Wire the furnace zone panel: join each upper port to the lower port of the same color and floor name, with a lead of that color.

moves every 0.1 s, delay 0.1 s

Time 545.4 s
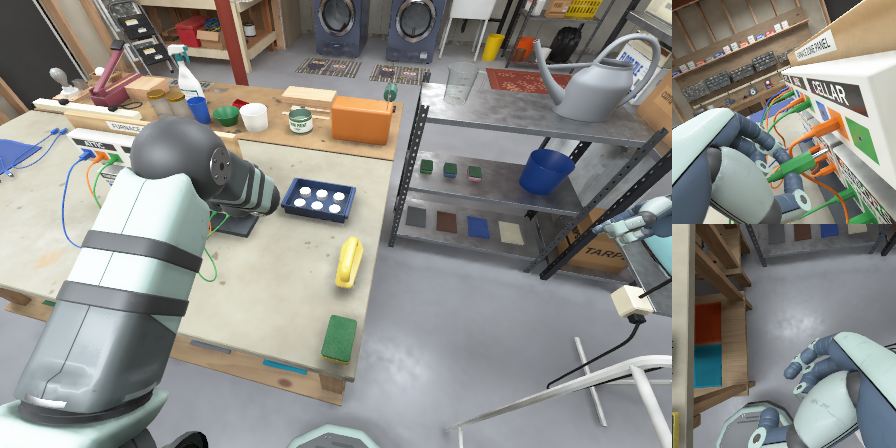C548 R597581319419558493546572552020t514517590i514562591m505537563r492534555e589513249 L415619382471577557591541491003t514473591i515453592m506462553r491464548e458544310 E510549

hold
L499499499
hold
hold
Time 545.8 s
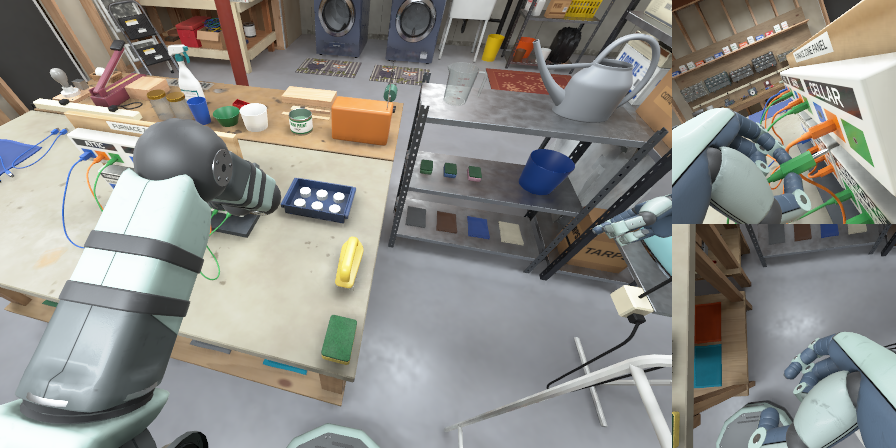C548 R597581319419558493546572552020t514517590i514562591m505537563r492534555e589513249 L416618383471577557591541491003t514473591i515453592m506462553r491464548e458544311 E510549

hold
hold
hold
hold
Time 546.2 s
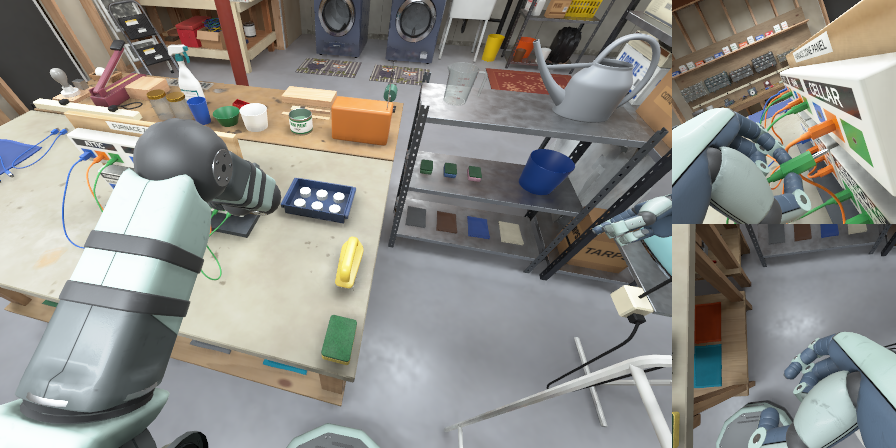C548 R597581319419558493546572552020t514517590i514562591m505537563r492534555e589513249 L416619383471577557591541491003t514473591i515453592m506462553r491464548e458544311 E510549

hold
hold
hold
hold
